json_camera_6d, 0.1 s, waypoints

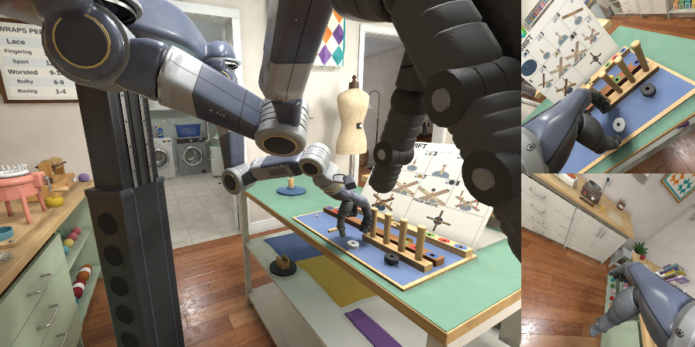R 93 14 113, 6 97 23, 15 21 -97, 96, tips 15 -12 123, 21 106 124, 4 106 125, -13 107 122, -28 104 102. L 258 157 689, 4 97 22, -95 11 -30, 52, tips 15 -13 124, 23 -80 125, 6 -81 125, -10 -40 66, -22 -39 59. Base. Camera 375, -4 -97 -22
{"right": {"position": [0.093, 0.014, 0.113], "rotation": [0.987, -0.090, 0.130, 0.147, 0.215, -0.966], "gripper": 0.096, "thumb": [0.015, -0.012, 0.123], "index": [0.021, 0.106, 0.124], "middle": [0.004, 0.106, 0.125], "ring": [-0.013, 0.107, 0.122], "little": [-0.028, 0.104, 0.102]}, "left": {"position": [0.258, 0.157, 0.689], "rotation": [0.322, 0.197, -0.926, -0.946, 0.112, -0.305], "gripper": 0.052, "thumb": [0.015, -0.013, 0.124], "index": [0.023, -0.080, 0.125], "middle": [0.006, -0.081, 0.125], "ring": [-0.010, -0.040, 0.066], "little": [-0.022, -0.039, 0.059]}, "base": [0.000, 0.000, 0.000]}

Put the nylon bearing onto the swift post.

{"right": {"position": [0.093, 0.014, 0.113], "rotation": [0.987, -0.091, 0.129, 0.146, 0.214, -0.966], "gripper": 0.096, "thumb": [0.015, -0.012, 0.123], "index": [0.021, 0.106, 0.124], "middle": [0.004, 0.106, 0.125], "ring": [-0.013, 0.107, 0.122], "little": [-0.028, 0.104, 0.102]}, "left": {"position": [0.260, 0.177, 0.695], "rotation": [0.321, 0.193, -0.927, -0.946, 0.114, -0.304], "gripper": 0.034, "thumb": [0.015, -0.026, 0.124], "index": [0.023, -0.068, 0.125], "middle": [0.006, -0.069, 0.125], "ring": [-0.010, -0.040, 0.066], "little": [-0.021, -0.039, 0.059]}, "base": [0.000, 0.000, 0.000]}
